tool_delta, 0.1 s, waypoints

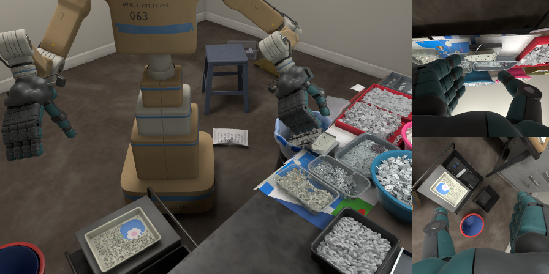R -448 583 707, 22 88 -43, -25 -37 -89, 156, tips 0 -96 181, 43 93 184, 14 93 184, -14 93 184, -43 93 184. L 352 614 857, 51 70 -49, 72 -4 69, 84, tips 0 56 180, 43 -53 183, 14 -53 183, -14 -53 183, -43 -53 183. Camera 1457, 0 63 78, 100 0 0

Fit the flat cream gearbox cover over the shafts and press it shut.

R499500500500500500500t500500500i500500500m500500500r500500500l500500500 L493500469500501500523t500513500i500487500m500487500r500487500l500487500
